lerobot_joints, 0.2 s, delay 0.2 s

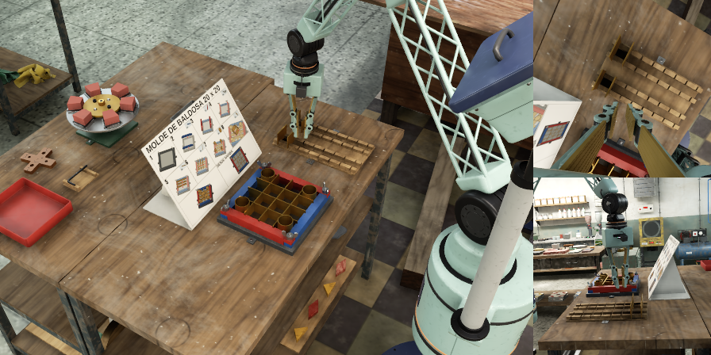R joints 22 38 108 1 35 46, 710 -272 112, -1 2 -100, -93 -36 0, 20. Torso joints 166. Base. Camera -54 1171 1403, 39 -62 -68, -85 -53 0
{"j1.pos": 22.1, "j2.pos": 38.3, "j3.pos": 107.8, "j4.pos": 1.3, "j5.pos": 34.8, "j6.pos": 45.9, "grip.pos": 11, "t1.pos": 165.5, "forward.pos": 0.0, "left.pos": 0.0, "turn_left.pos": 0.0}

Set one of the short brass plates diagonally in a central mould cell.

{"j1.pos": 26.9, "j2.pos": 42.4, "j3.pos": 97.9, "j4.pos": 0.2, "j5.pos": 39.7, "j6.pos": 56.2, "grip.pos": 11, "t1.pos": 165.5, "forward.pos": 0.0, "left.pos": -0.1, "turn_left.pos": 0.0}
